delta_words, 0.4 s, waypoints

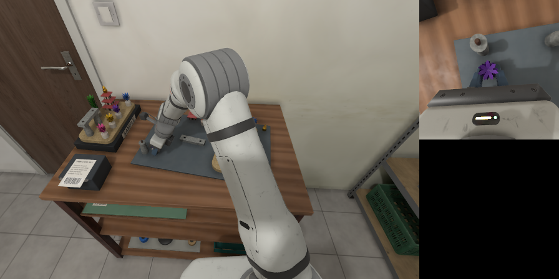R -221 624 564, -39 91 11, 27 0 96, 27. Camera 651, 0 71 71, 100 0 0

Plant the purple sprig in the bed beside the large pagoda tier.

R right 3 up 23 close 27
